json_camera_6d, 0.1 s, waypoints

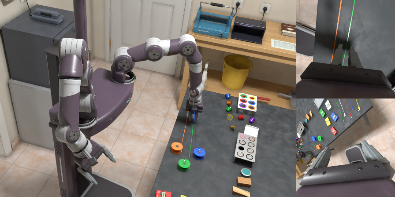R -168 266 1245, 44 67 59, -62 70 -34, 94. L 262 114 1953, 1 74 67, 99 9 -12, 21. Base. Camera 2082, 8 -79 -60
{"right": {"position": [-0.168, 0.266, 1.245], "rotation": [0.648, 0.218, -0.730, -0.621, 0.705, -0.342], "gripper": 0.094}, "left": {"position": [0.262, 0.114, 1.953], "rotation": [0.153, -0.668, 0.728, 0.988, 0.095, -0.120], "gripper": 0.021}, "base": [0.000, 0.000, 0.000]}

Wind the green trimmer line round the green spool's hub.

{"right": {"position": [-0.168, 0.266, 1.245], "rotation": [0.654, 0.212, -0.726, -0.616, 0.706, -0.349], "gripper": 0.094}, "left": {"position": [0.263, 0.119, 1.956], "rotation": [0.154, -0.633, 0.759, 0.988, 0.121, -0.100], "gripper": 0.021}, "base": [0.000, 0.000, 0.000]}
